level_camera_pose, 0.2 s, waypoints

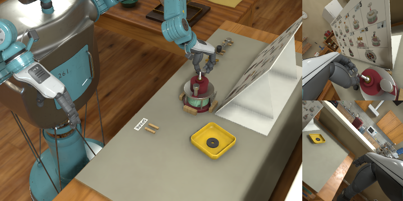R -248 629 641, 0 100 0, 83 0 -55, 96, tips 15 -12 123, 21 106 124, 4 106 125. L 156 812 1020, 0 100 0, -88 1 -47, 13, tips 15 -33 124, 24 -62 125, 6 -61 125. Base. Camera 944, -2 68 73, 100 3 0
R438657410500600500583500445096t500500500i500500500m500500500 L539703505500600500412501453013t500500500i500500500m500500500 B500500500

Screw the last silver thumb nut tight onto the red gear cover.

L539703505500600500400500499000t501482494i498509497m500508497
